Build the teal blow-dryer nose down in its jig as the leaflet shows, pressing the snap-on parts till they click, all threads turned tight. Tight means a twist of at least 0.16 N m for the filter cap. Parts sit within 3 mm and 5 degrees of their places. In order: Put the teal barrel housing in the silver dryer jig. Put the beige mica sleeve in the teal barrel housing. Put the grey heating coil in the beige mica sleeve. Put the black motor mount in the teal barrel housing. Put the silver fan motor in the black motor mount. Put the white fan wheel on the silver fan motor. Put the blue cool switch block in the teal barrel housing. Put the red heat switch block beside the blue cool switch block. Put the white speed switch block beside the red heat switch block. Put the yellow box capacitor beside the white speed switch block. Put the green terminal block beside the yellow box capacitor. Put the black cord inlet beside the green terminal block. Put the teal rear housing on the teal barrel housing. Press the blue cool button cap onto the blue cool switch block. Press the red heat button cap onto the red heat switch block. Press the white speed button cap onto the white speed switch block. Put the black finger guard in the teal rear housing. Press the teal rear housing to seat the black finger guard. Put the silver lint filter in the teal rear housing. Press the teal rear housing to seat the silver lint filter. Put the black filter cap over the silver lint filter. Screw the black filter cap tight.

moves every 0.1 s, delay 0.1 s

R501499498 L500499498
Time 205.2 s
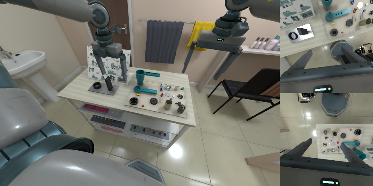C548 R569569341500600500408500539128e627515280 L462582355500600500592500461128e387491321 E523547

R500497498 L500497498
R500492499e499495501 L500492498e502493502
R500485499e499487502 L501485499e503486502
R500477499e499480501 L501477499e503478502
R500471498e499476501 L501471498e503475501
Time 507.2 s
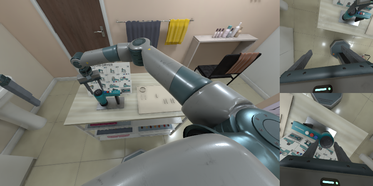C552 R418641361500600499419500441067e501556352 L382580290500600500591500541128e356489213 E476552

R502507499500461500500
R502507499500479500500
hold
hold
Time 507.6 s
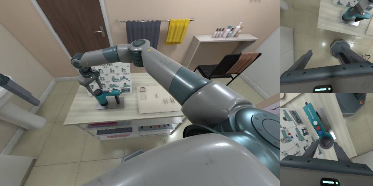C552 R418643361500600499453500412067e501558352 L382580290500600500591500541128e356489212 E476552

hold
hold
R502499499500500500460
R502499499500500500460
R502499499500500500460
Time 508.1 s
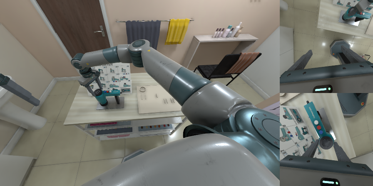C552 R418643361501600500453500412057e501558352 L382580290500600500591500541128e356489213 E476552

R502499499500500500490
R502499499500500500490
R502499500500500500490
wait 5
R502499499501521500500
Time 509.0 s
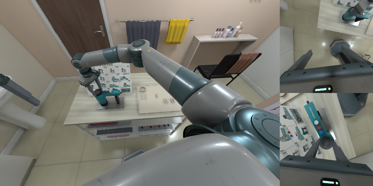C552 R418643361501600499453500412057e501558352 L383580290500600500591500541128e356489213 E476552

R502499499501541500500
R502499499501558500500
R501499500500562500500
R501499500500563500500e497499498
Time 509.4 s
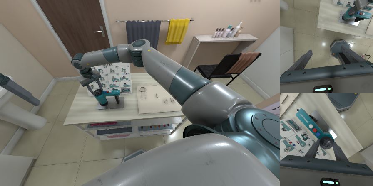C552 R418643361500600500418500442057e501558352 L383580290500600500591500541128e356489213 E476552

R501499499500563500500
R501499499501563500500
R501499499501563500500
R501499499500563500500
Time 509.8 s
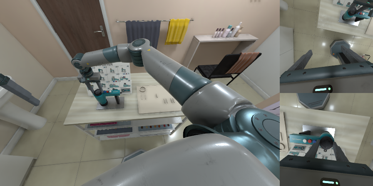C552 R418643361500600500401500514057e501557352 L382579290500600500591500541128e356489213 E476552

R502499499500563500500
R502499499500563500500
R502499499500561500500
R502499499500553500500e495497498
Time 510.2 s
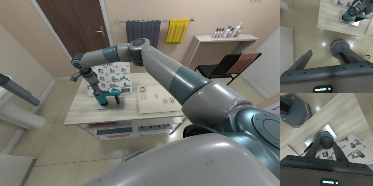C552 R418643361500600500437500578057e501556352 L382579290500600500591500541128e356489212 E476552

R501499499500544500500
R501499499500537500500
R501499499500535500500
R501499499500534500500
